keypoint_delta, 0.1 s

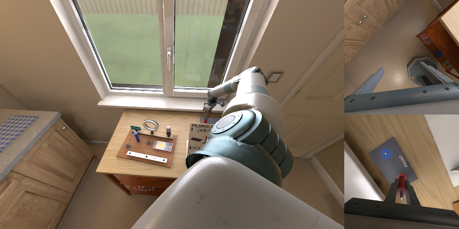R 295 800 713, 0 100 0, -69 0 -73, 24. L -528 614 -82, 0 100 0, 63 0 78, 128. Base. Head -51 47. Camera 1670, 0 73 68, 100 0 0

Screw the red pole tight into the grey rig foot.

R500500500496501496504501505 L500500500500500500500500500 B500500500 E500500
